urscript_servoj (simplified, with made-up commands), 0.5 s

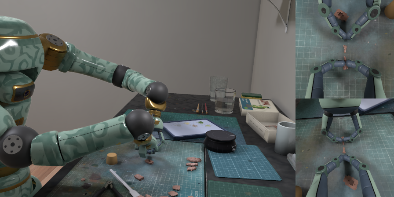R joints 58 -1 -42 66 72 -83 27, 449 124 758, -18 70 -69, 97 26 1, 0, tips 0 -6 96, 0 2 96. L joints 63 55 -63 100 86 -69 51, 437 162 742, 10 -43 -90, -97 -25 1, 0, tips 0 7 85, 0 -5 84. Torso joints 238. Camera 746 -514 1081, -42 88 -24, 90 43 2
right: servoj([1.0164, -0.0172, -0.7353, 1.1472, 1.2581, -1.4423, 0.4768])
right: rq_move(255)
right: set_thumb([0.000, -0.006, 0.096])
right: set_index([0.000, 0.002, 0.096])
left: servoj([1.0987, 0.9624, -1.0941, 1.7466, 1.4993, -1.2059, 0.8961])
left: rq_move(254)
left: set_thumb([0.000, 0.007, 0.085])
left: set_index([0.000, -0.005, 0.084])
set_torso([0.238])

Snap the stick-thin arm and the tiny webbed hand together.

right: set_thumb([0.000, -0.004, 0.094])
right: set_index([0.000, -0.002, 0.094])
left: servoj([1.1001, 0.9533, -1.0961, 1.7452, 1.4930, -1.2063, 0.9040])
left: rq_move(255)
left: set_thumb([0.000, 0.005, 0.083])
left: set_index([0.000, -0.002, 0.082])
